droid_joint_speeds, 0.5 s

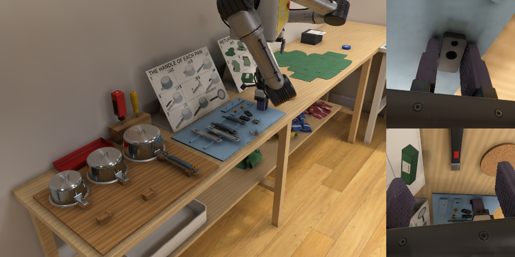R joints -67 18 46 133 57 -84 -105, 29 -464 182, 1 14 -99, -100 6 0, 94. L joints -28 -6 -65 91 -28 -84 55, -2 -128 10, 0 0 -100, -18 -98 0, 27. Torso joints 591. Base. Camera -321 1497 865, 34 -79 -51, -93 -37 -4

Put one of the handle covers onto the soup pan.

[0.00, 0.00, 0.00, 0.00, 0.00, 0.00, 0.00, 0.00, -0.02, 0.01, -0.01, 0.08, -0.02, -0.06, -0.02, 1.00, 0.000, 0.000, 0.000, 0.000]
